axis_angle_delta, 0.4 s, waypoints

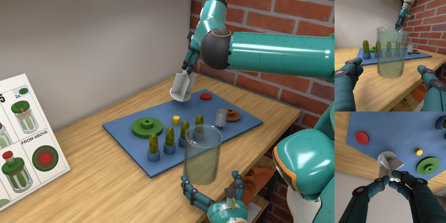R 490 -500 185, 33 -4 -94, 1 100 -4, 0, tips 0 -9 145, 12 12 148, -12 3 144. L 318 -95 62, 51 -86 -3, -86 -51 1, 122, tips 0 70 145, 12 -69 147, -12 -69 147. Base. Camera 265 471 609, 25 -81 -53, -95 -31 2

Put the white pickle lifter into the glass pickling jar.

right position: 2.1 0.1 0.6; rotation: -0.19 -0.65 0.73 18.2; thumb: 0.0 0.6 -0.3; index: 0.0 -0.9 -0.3; middle: 0.0 0.0 0.0
left position: 0.0 0.0 0.1; rotation: -0.33 -0.94 0.07 0.1; gripper: 12.2; index: 0.0 0.0 0.0; middle: 0.0 0.0 0.0
